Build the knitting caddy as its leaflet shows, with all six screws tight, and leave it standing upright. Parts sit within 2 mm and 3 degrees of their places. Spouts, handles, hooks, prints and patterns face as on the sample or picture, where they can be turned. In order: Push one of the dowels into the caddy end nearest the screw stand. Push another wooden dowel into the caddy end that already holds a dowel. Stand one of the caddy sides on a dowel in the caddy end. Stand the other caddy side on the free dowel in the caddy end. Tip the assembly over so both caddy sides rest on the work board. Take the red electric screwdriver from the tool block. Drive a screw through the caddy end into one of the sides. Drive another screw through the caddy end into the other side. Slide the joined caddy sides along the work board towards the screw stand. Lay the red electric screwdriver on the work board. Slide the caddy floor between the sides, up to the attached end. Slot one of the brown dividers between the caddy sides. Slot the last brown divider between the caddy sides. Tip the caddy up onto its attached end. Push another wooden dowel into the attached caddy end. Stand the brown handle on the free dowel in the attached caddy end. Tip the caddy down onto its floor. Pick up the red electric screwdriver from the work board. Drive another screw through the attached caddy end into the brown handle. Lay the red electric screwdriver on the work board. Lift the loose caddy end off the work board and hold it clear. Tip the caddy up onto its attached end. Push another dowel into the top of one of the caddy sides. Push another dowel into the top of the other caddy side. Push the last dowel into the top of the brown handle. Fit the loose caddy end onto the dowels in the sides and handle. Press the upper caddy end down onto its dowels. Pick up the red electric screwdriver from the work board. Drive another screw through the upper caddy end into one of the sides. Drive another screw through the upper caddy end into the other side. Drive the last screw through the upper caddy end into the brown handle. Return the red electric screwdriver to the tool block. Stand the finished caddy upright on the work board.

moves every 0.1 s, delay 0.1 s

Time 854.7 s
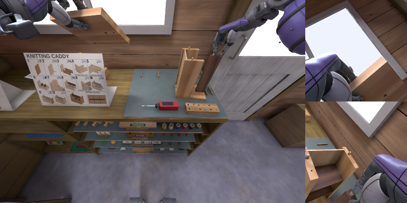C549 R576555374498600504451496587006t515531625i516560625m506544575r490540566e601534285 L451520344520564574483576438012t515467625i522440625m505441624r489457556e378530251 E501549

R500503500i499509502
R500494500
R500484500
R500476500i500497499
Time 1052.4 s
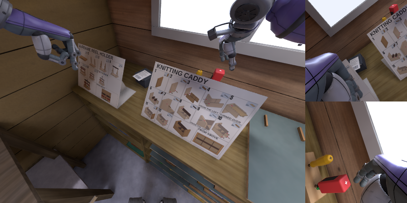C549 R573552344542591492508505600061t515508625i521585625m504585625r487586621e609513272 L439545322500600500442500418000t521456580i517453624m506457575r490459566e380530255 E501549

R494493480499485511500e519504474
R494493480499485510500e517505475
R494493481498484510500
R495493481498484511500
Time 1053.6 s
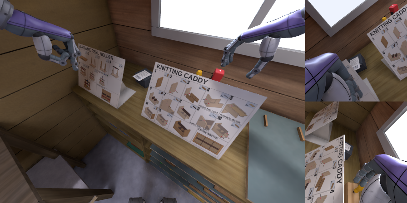C549 R564545321501600501444500583061t515508625i521585625m504585625r487586621e623522248 L439545322500600500442500418000t521456580i517453624m506457575r490459566e379530255 E501549

hold
hold
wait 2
R500501500
hold
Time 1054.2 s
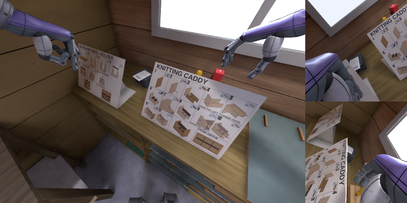C549 R564545320500600500443500582061t515508625i521585625m504585625r487586621e624522247 L439545322500600500442500418000t521456580i517453624m506457575r490459566e379530255 E501549

hold
hold
B499498498
B496494494
B492488487
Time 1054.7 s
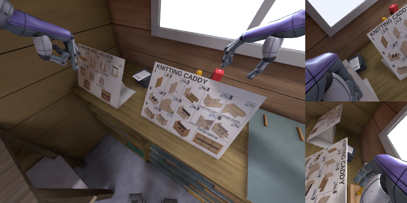C549 R564545320500600500443500582061t515508625i521585625m504585625r487586621e624522247 L440545322500600500442500418000t521456580i517453624m506457575r490459566e380530254 E501549

B488482480
B485476474
B482471469
B479468465
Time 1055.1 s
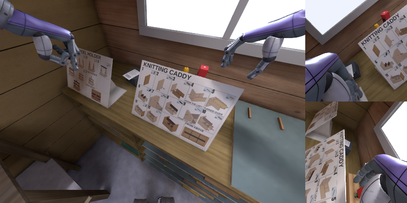C549 R564545320500600500443500582061t515508625i521585625m504585625r487586621e624522247 L440545322500600500442500418000t521456580i517453624m506457575r490459566e380530255 E501549

B477466464
B477466463
B478467464
B479469465
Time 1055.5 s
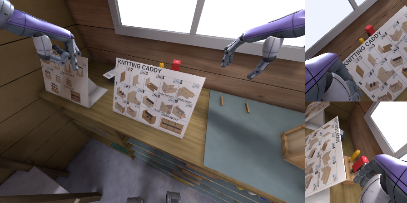C549 R564545320500600500443500582061t515508625i521585625m504585625r487586621e623522248 L439545322500600500442500418000t521456580i517453624m506457575r490459566e379530255 E501549

B481471468
B484475473
B488480479
B492487485
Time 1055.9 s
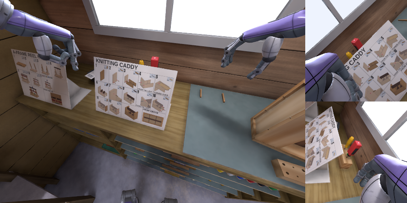C549 R564545320500600500443500582061t515508625i521585625m504585625r487586621e623522248 L439545322500600500443500418000t521456580i517453624m506457575r490459566e379530255 E501549

B495493492
B498497496
B499495495
B497489490
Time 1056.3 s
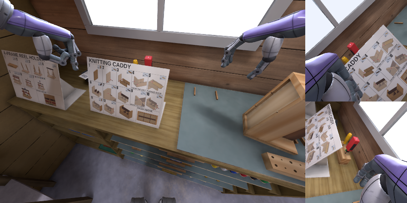C549 R564545320500600500443500582061t515508625i521585625m504585625r487586621e624522247 L440545322500600500442500418000t521456580i517453624m506457575r490459566e380530255 E501549

B495482485
B493477480
B491472475
B490469472
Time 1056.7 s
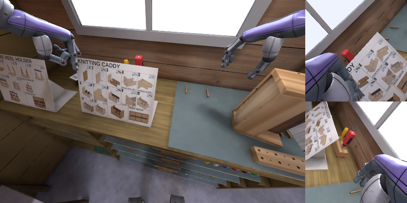C549 R564545320500600500443500582061t515508625i521585625m504585625r487586621e624522247 L440545322500600500442500418000t521456580i517453624m506457575r490459566e380530255 E501549

B490467470
B489466469
B489464467
B489465468
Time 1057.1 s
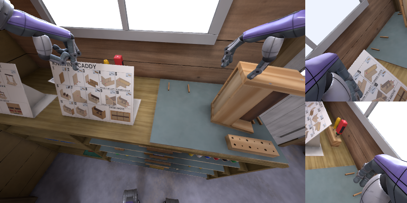C549 R564545320500600500443500582061t515508625i521585625m504585625r487586621e624522247 L440545322500600500442500418000t521456580i517453624m506457575r490459566e380530255 E501549

B490467470
B490469472
B491473475
B493477479
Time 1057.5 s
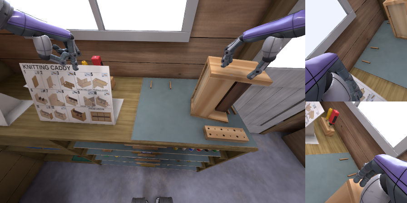C549 R564545320500600500443500582061t515508625i521585625m504585625r487586621e623522247 L439545322500600500442500418000t521456580i517453624m506457575r490459566e379530255 E501549

B495482484
B497488489
hold
hold
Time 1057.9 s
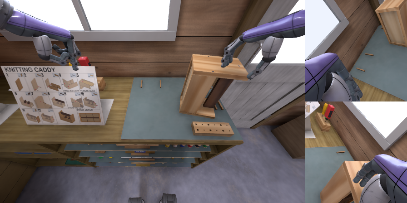C549 R564545320500600500443500582061t515508625i521585625m504585625r487586621e623522247 L439545322500600500443500418000t521456580i517453624m506457575r490459566e379530255 E501549

hold
hold
hold
hold
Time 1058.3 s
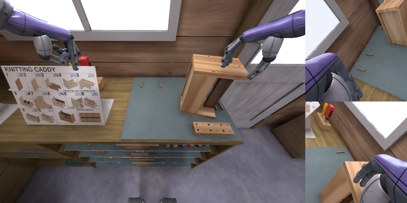C549 R564545320500600500443500582061t515508625i521585625m504585625r487586621e623522247 L439545322500600500442500418000t521456580i517453624m506457575r490459566e379530255 E501549

Rt500499500i500502500
Rt500494501i500508501m500505501r500491499
Rt500486500i501512501m501512501r501472487
Rt500482499i502517499m502517500r502457464
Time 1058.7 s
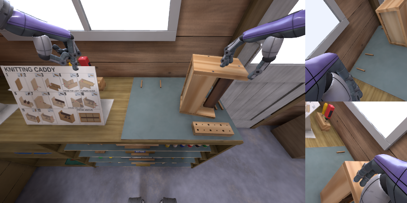C549 R564545320500600500443500582074t515502625i522593626m504590626r487575619e624522247 L439545322500600500442500418000t521456580i517453624m506457575r490459566e380530255 E501549

Rt500486498i502510499m502516499r503465451
Rt500492498i501508498r502483459
hold
hold
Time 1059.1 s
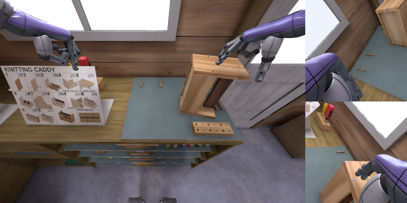C549 R564545320500600500443500582096t515488623i523605625m506606625r490540568e624522247 L439545322500600500442500418000t521456580i517453624m506457575r490459566e380530255 E501549

Rr500500498
hold
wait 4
R506500501500501502500t500508501i500497501m500497500
R514500503499503505500t500514501i500491501m500491500
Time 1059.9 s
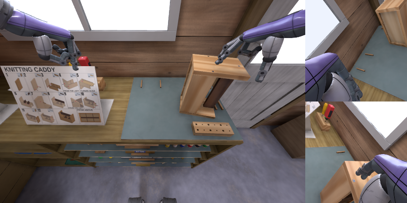C549 R565545320499600500444499583096t515490623i523605624m506606625r490540566e624523247 L439545322500600500442500418000t521456580i517453624m506457575r490459566e380530255 E501549

R526500505498506508500t500516501i500489501m500488500
R535500507498508511500t500514500i500488500m500488500
R541501509498509513500t500514500i500489500m500488500
R543501509497510514500t500514500i500489500m500488500
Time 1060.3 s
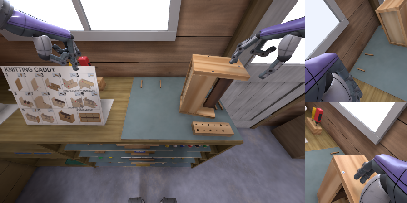C549 R578545323484599498453494588067t515508624i523590626m506591625r490540566e626526241 L439545322500600500442500418000t521456580i517453624m506457575r490459566e379530255 E501549

R544501509497510514500t500508500i501489500m500488500
R545500509498510514500t500505500i501489500m500488500
R545501509498510514500t500502500i500490500m500493500
R542503509497510514500t500502500i500495500m500495500
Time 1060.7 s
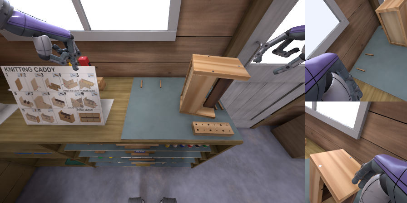C549 R596545327463593498469489594044t515517624i524577626m506577625r490540566e626529237 L439545322500600500442500418000t521456580i517453624m506457575r490459566e379530255 E501549

R536507510497511514500t500502500i500497500m500497500
R525513509497510514500i500498500m500498500
R514522509497510514500t501510499i499493499m500495499r500501498
R503528509497510514500t500501500i500499500m500499500r500501500
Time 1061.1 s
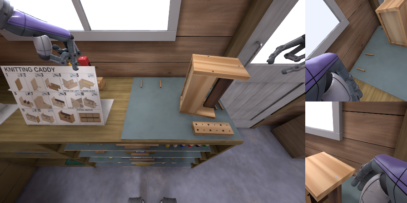C549 R607550332443582501486489598037t515520624i524572625m506573625r490540566e626530237 L439545322500600500442500418000t521456580i517453624m506457575r490459566e379530255 E501549

R495532509497511514500i500501500r500500501
R492534508498511514500r500499501
R491536508498510515500
R492535509498510515500
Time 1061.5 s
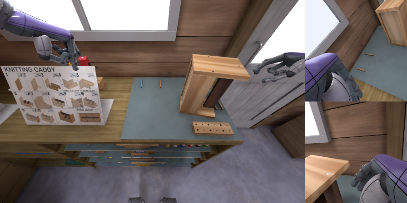C549 R604564336428569508503492600038t515520624i524573625m506573625r490540566e627533235 L439545322500600500442500418000t521456580i517453624m506457575r490459566e380530255 E501549

R491535509497510514500
R490534508497509513500
R491524506498507509500
R493516504499504505500
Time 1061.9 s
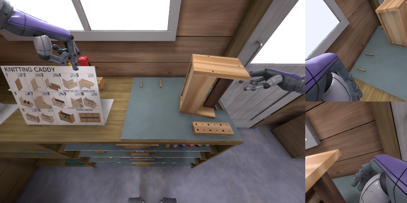C549 R599577339418555515517498599038t515520624i524573625m506573625r490540566e626535237 L439545322500600500442500418000t521456580i517453624m506457575r490459566e379530255 E501549

R493511503500502503500
R492510503500502503500
R492510503499502503500
R491511503499502502500
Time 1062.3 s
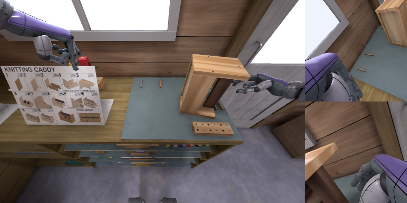C549 R596581341416551518520500598038t515520624i524573625m506573625r490540566e626536238 L439545322500600500442500418000t521456580i517453624m506457575r490459566e380530255 E501549

R489510503
R492506502
hold
hold
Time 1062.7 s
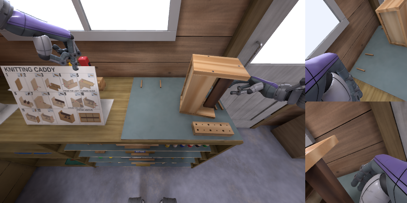C549 R593584341416550518521500598038t515520624i524573625m506573625r490540566e626538239 L439545322500600500442500418000t521456580i517453624m506457575r490459566e379530255 E501549

R500500500
hold
R497502501
R494503501
R489506502
R485509504500500499500
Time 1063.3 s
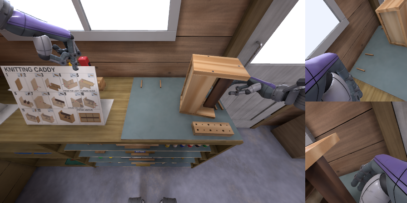C549 R591585342416550518521500598038t515520624i524573625m506573625r490540566e626539239 L439545322500600500442500418000t521456580i517453624m506457575r490459566e379530255 E501549

R482511504
R482511504
R485509503
R489506502
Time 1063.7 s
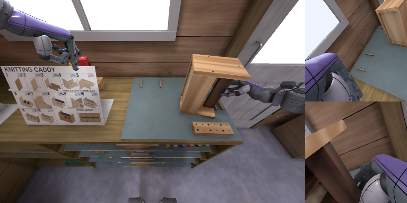C549 R583590344416551518521500598038t515520624i524573625m506573625r490540566e625541242 L439545322500600500442500418000t521456580i517453624m506457575r490459566e380530255 E501549

R495503501
hold
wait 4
R499499500
hold
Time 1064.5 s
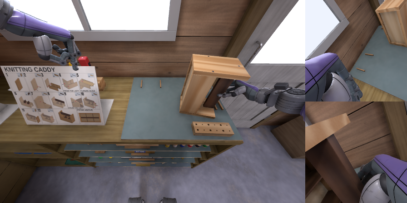C549 R582590344416551518521500598038t515520624i524573625m506573625r490540566e625541242 L439545322500600500442500418000t521456580i517453624m506457575r490459566e379530255 E501549

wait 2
Rt500505500i500495500m500496500
Rm500495500
Rt500505500i500495500m500495500
Rt500504500i500495500m500495500
